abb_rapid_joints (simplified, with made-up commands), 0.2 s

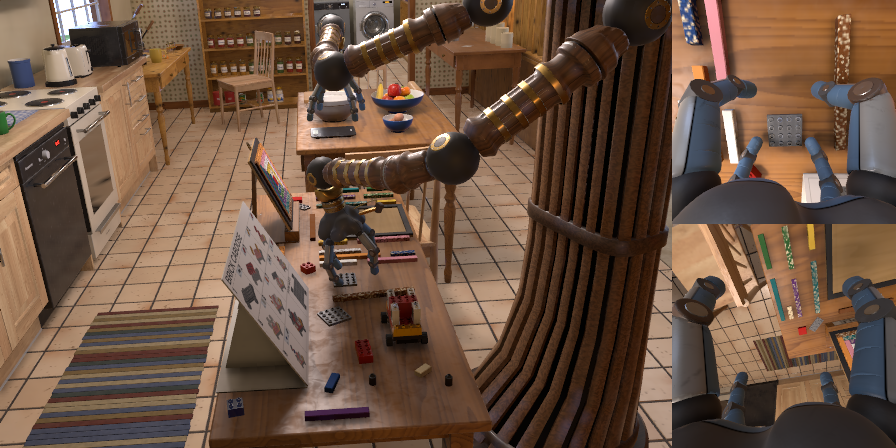R joints 29 66 79 96 -67 -102 -130, 260 -853 1074, 0 0 -100, 98 18 0, 195, tips 0 -110 179, 109 0 179, 0 109 179, -109 0 179. L joints -12 52 -83 60 66 -87 6, 495 -223 804, -26 10 -96, -37 91 19, 113, tips 0 64 179, 63 0 179, -2 -68 180, -69 -3 180. Torso joints 483. Base. Camera 1150 1199 1598, -36 -85 -39, -91 41 -4
T_ROB_R: MoveAbsJ [28.7,66.2,78.8,95.8,-66.5,-102.3,-129.6], v10, fine, tool0;
T_ROB_R: g_MoveTo 195.4;
T_ROB_R: Set_thumb [0.0,-109.6,178.9];
T_ROB_R: Set_index [109.4,0.0,179.0];
T_ROB_R: Set_middle [0.0,109.5,179.0];
T_ROB_R: Set_ring [-109.4,0.0,179.0];
T_ROB_L: MoveAbsJ [-11.9,52.4,-82.8,60.4,66.2,-87.1,5.8], v10, fine, tool0;
T_ROB_L: g_MoveTo 112.5;
T_ROB_L: Set_thumb [0.0,63.7,179.3];
T_ROB_L: Set_index [63.5,0.0,179.1];
T_ROB_L: Set_middle [-1.9,-68.4,179.8];
T_ROB_L: Set_ring [-69.3,-3.3,179.9];
Set_torso [482.5];
Set_base [0.0,0.0,0.0];

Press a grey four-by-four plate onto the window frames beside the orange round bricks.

T_ROB_R: MoveAbsJ [28.7,66.1,78.9,95.9,-66.5,-102.3,-129.7], v10, fine, tool0;
T_ROB_R: Set_middle [0.0,109.4,179.0];
T_ROB_L: MoveAbsJ [-10.8,53.4,-82.9,63.2,67.0,-89.0,7.1], v150, fine, tool0;
T_ROB_L: g_MoveTo 109.2;
T_ROB_L: Set_thumb [0.0,63.4,179.3];
T_ROB_L: Set_index [63.5,0.0,179.2];
T_ROB_L: Set_middle [0.1,-64.4,178.8];
T_ROB_L: Set_ring [-64.3,-0.3,178.8];
Set_base [-0.2,-0.1,0.0];
